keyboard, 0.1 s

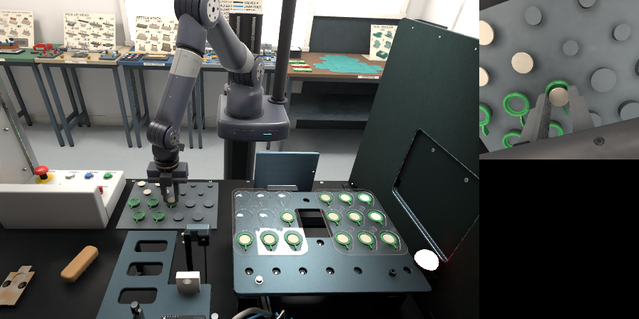R -189 607 679, 0 100 0, 100 0 4, 24. Base. Camera 646, 2 56 83, 100 -4 0

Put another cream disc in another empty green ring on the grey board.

> f1 x2
